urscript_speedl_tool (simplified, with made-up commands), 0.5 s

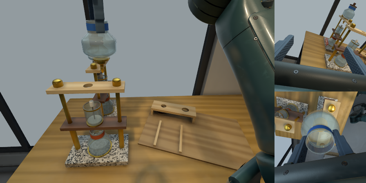R -103 18 385, -3 100 3, 43 4 -90, 54. L -417 194 106, 8 7 99, 98 -16 -7, 110. Base. Head -28 29. Camera 463, 0 48 88, 100 0 0

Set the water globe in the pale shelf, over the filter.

right: speedl(in_tool([-0.089, 0.017, 0.032, -0.07, 0.02, 0.09]), a=5)
right: rq_move(154)
left: speedl(in_tool([0.000, 0.000, 0.000, 0.00, 0.00, 0.00]), a=5)
left: rq_move(0)
set_base([0.000, 0.000, 0.000])
set_head([0.00, 0.00])
